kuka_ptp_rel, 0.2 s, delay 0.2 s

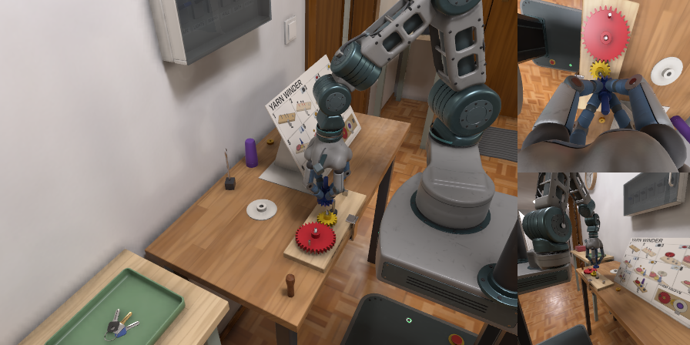R joints 77 -113 11 129 0 39 71, 335 14 879, 0 1 -100, 83 -56 0, 14, tips 0 -15 157, 17 0 157, 0 19 157, -16 0 157. Torso joints 578. Base. Camera 56 713 1500, 45 -66 -60, -85 -52 -7

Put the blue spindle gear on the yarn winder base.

PTP_REL {A1 0.29, A2 0.22, A3 -0.35, A4 0.59, A5 0.01, A6 -0.13, A7 -0.93}
GRIP(0.1)
